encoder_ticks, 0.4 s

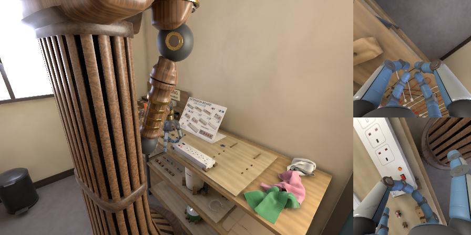R joints 55 -19 -86 105 -31 -107 -75, 405 37 60, 3 -21 -98, -15 97 -21, 2, tips 0 -10 163, 123 0 174, 0 12 163, -121 0 174. L joints 89 79 -116 87 79 -63 -7, 495 703 130, 0 0 -100, -98 18 0, 24, tips 0 22 179, 21 0 179, 0 -21 179, -22 0 179. Torso joints 510. Camera -393 -626 677, 72 58 -37, 63 -78 0
2671,1837,1071,3245,1697,835,1193,2,0,-10,163,123,0,174,0,12,163,-121,0,174,3060,2951,723,3036,2951,1326,1965,24,0,22,179,21,0,179,0,-21,179,-22,0,179,510

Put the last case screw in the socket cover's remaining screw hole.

2710,1786,1051,3209,1593,858,1170,0,0,-7,161,122,0,174,0,6,159,-122,0,174,3060,2951,723,3037,2950,1326,1966,24,0,22,179,21,0,178,0,-22,179,-22,0,179,510
